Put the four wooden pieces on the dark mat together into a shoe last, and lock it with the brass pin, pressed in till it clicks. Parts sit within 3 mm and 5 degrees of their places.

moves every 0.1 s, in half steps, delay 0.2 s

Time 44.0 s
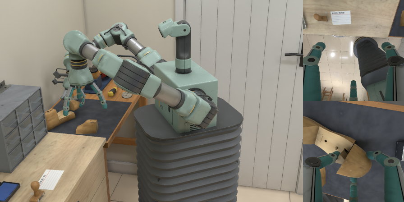C525 R390740746491599487554515583072t500457646i537522646m461523646e458654772 L433673602500600500466500594142t500582647i571459647m429459647e484626554

R502498499
R502502499502498499500
R500506500
R500508500503498497500
R500508500
R502506499
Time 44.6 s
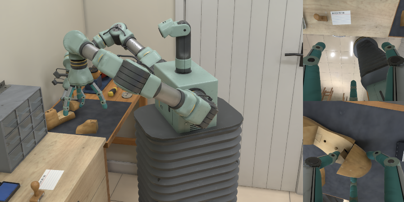C525 R390741746492599488553514584072t500457646i537522646m461523646e457654771 L433673602500600500466500594142t500582647i571459647m429459647e484626554

R504506499
R504508499
R504510499
R502508499
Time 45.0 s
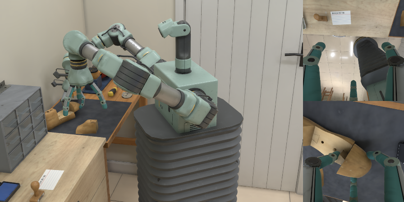C525 R390743746493599489553513584072t500457646i537522646m461523646e456655770 L433673602500600500466500594142t500582647i571459647m429459647e484626554

R504508499t500525493i463483485m537482486
R504506499
R504504499
hold
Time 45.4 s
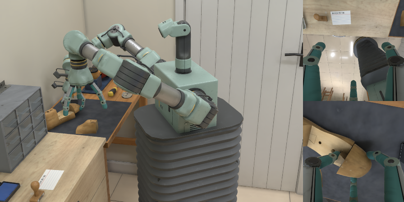C525 R390745746493599489553513584072t500457646i537522646m461523646e455656770 L433673602500600500466500594142t500582647i571459647m429459647e484626554

R502496499500500500500
hold
hold
hold
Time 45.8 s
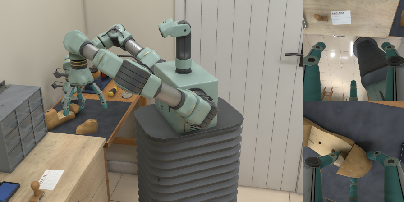C525 R390746745493599488553514584072t500457646i537522646m461523646e456656770 L433673602500600500466500594142t500582647i571459647m429459647e484626554

R504496499
hold
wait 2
R504498501498500501500
R504500501492500506500
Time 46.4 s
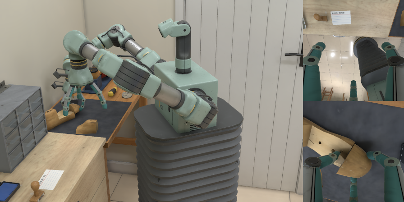C525 R390745745493599488553514584072t500457646i537522646m461523646e455656770 L433673602500600500466500594142t500582647i571459647m429459647e484626554

R506502501487500509500
R506504501483500512500
R506504501481500512500
R506504501483500512500
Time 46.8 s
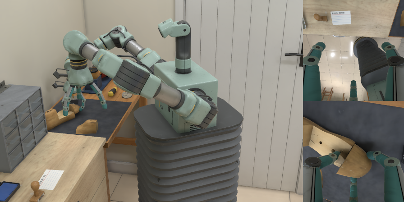C525 R390746746489598482552522583072t500457646i537522646m461523646e459660774 L433673602500600500466500594142t500582647i571459647m429459647e484626554

R504502501487500509500
hold
Rt500523494i465483486m536483487
R504494499t500511498i482492496m518492496
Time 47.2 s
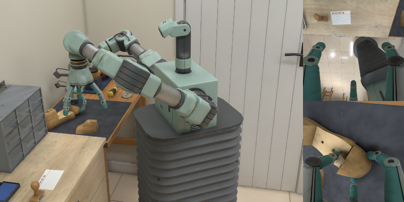C525 R390748746483595473551531580072t500457646i537522646m461523646e463666778 L433672602500600500466500594142t500582647i571459647m429459647e484626554

R506494501t500499500i500500501m500500501
R506492501t500498500i501501500m499501500
Rt500497500i502501500m498501500
Rt500497500i503502499m497501499
